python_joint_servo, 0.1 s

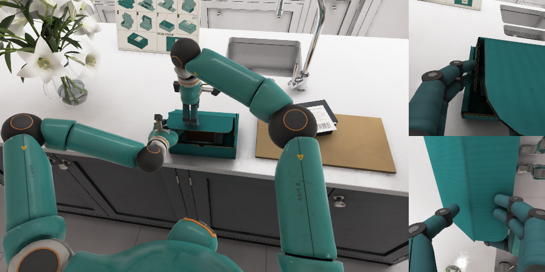R joints 117 25 -79 60 -76 93 61, 525 43 198, 9 0 -100, -100 1 -9, 50, tips 0 -34 145, 12 33 147, -12 33 146. L joints 99 58 -95 129 -157 82 23, 537 129 118, 89 1 -46, 4 -100 6, 0, tips 0 5 144, 12 -8 145, -12 -8 146. Torso joints 478. Base. Camera -23 -97 824, 59 12 -80, 14 -99 -5
right.servo_j([2.046, 0.432, -1.375, 1.052, -1.324, 1.627, 1.065])
right.gripper.move(0.050)
right.move_thumb(0.000, -0.034, 0.145)
right.move_index(0.012, 0.033, 0.147)
right.move_middle(-0.012, 0.033, 0.146)
left.servo_j([1.730, 1.014, -1.659, 2.250, -2.736, 1.428, 0.408])
left.gripper.move(0.000)
left.move_thumb(0.000, 0.005, 0.144)
left.move_index(0.012, -0.008, 0.145)
left.move_middle(-0.012, -0.008, 0.146)
torso.move(0.478)
base.move(0.000, 0.000, 0.000)

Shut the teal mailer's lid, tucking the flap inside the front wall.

right.servo_j([2.031, 0.427, -1.382, 1.053, -1.333, 1.614, 1.065])
right.move_index(0.012, 0.033, 0.146)
left.servo_j([1.736, 1.017, -1.659, 2.242, -2.716, 1.408, 0.389])
left.move_thumb(0.000, -0.002, 0.141)
left.move_index(0.012, -0.003, 0.143)
left.move_middle(-0.012, -0.001, 0.143)
